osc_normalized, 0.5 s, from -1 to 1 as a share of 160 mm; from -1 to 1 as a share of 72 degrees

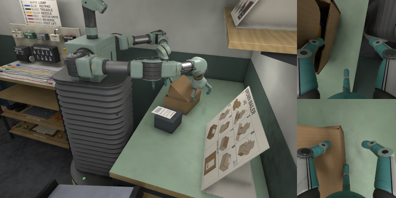R 646 77 104, 14 44 -89, 56 -77 -29, 88, tips 0 -52 147, 45 26 147, -46 26 147. L 421 140 88, 8 -16 -98, -88 -47 1, 124, tips 0 70 147, 60 -35 147, -61 -35 147. Base. Camera 571 -1003 645, -19 85 -49, 98 22 1

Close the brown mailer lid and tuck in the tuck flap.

[0.003, 0.005, -0.009, -0.039, 0.001, -0.005, -0.24, 0.000, 0.000, 0.000, 0.000, 0.000, 0.000, 0.005, 0.005, -0.007, -0.004, 0.001, 0.003, 0.002, 0.004, 0.000, -0.80, 0.000, 0.000, 0.000, 0.007, -0.001, 0.000, 0.000, 0.000, 0.000, 0.000, 0.000, 0.000]
